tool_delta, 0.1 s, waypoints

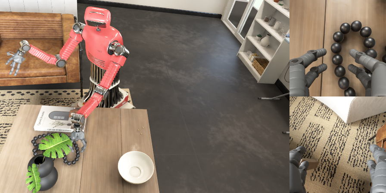R -921 1263 1602, -49 81 -32, -55 0 84, 126, tips 18 -74 147, 18 74 147, -18 74 147, -18 -74 147. L -258 1440 1001, 4 92 -40, -99 -1 -12, 46, tips 18 31 147, 18 -31 146, -18 -31 146, -18 31 146. Camera 1488, 10 65 75, 99 -16 0

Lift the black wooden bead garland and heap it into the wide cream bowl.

R500500500500501501500t500500500i500500500m500500500r500500500 L490498528501500499501t500500500i500500500m500500500r500500500
